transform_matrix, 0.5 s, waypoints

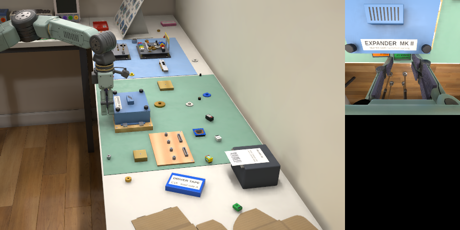R 816 -101 848, 0 0 -100, 0 -100 0, 46. Base. Camera 771 -1515 1578, 18 86 -48, 98 -19 2
matrix: 1.000 0.003 0.003 0.816 0.003 -1.000 0.003 -0.101 0.003 -0.003 -1.000 0.848; gripper: 0.046
base: 0.000 0.000 0.000

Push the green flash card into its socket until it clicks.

matrix: 1.000 0.002 0.002 0.792 0.002 -1.000 0.002 -0.093 0.002 -0.002 -1.000 0.844
